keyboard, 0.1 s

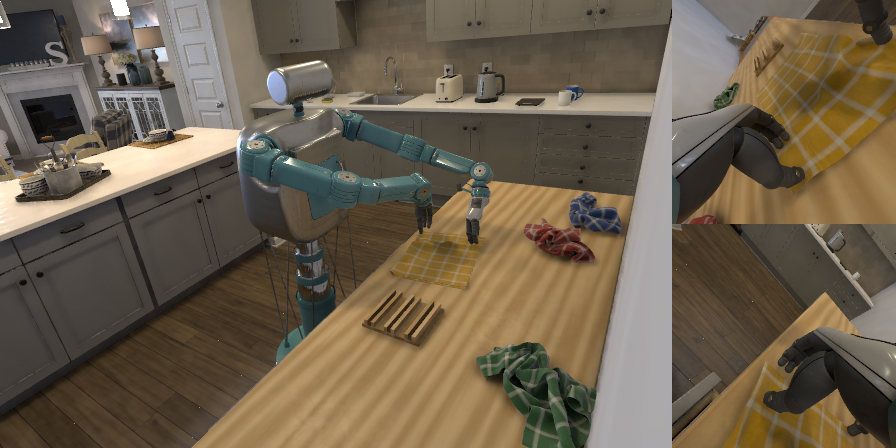R 249 724 1429, -3 100 -6, 46 6 89, 43, tips 15 18 124, 21 76 125, 4 76 125. L 412 731 1334, 8 100 -5, 46 0 89, 44, tips 15 -18 124, 21 -79 125, 4 -75 125. Base. Camera 1616, -5 43 90, 99 11 0

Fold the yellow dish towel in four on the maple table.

R> d1 r1 L> r1 w2 x1
